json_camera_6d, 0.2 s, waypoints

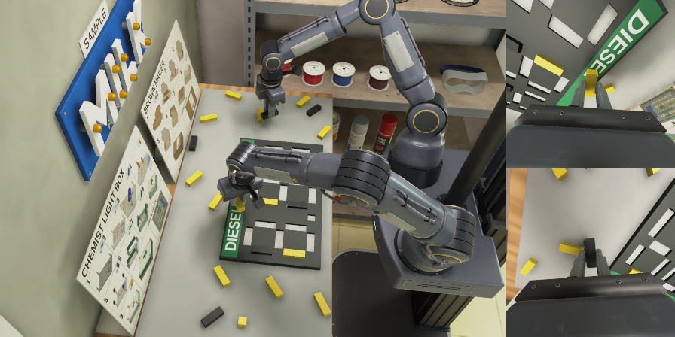R 54 -188 1517, 0 63 78, 42 71 -57, 19. L -43 86 1290, -10 48 87, -90 32 -28, 19. Base. Camera 2008, 1 -64 -77
{"right": {"position": [0.054, -0.188, 1.517], "rotation": [0.907, -0.325, 0.268, 0.421, 0.707, -0.568], "gripper": 0.019}, "left": {"position": [-0.043, 0.086, 1.290], "rotation": [0.419, 0.816, -0.399, -0.902, 0.324, -0.284], "gripper": 0.019}, "base": [0.000, 0.000, 0.000]}

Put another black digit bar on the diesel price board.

{"right": {"position": [0.058, -0.152, 1.488], "rotation": [0.966, -0.197, 0.166, 0.258, 0.746, -0.614], "gripper": 0.010}, "left": {"position": [0.011, 0.066, 1.306], "rotation": [0.259, 0.861, -0.438, -0.963, 0.199, -0.180], "gripper": 0.010}, "base": [0.000, 0.000, 0.000]}
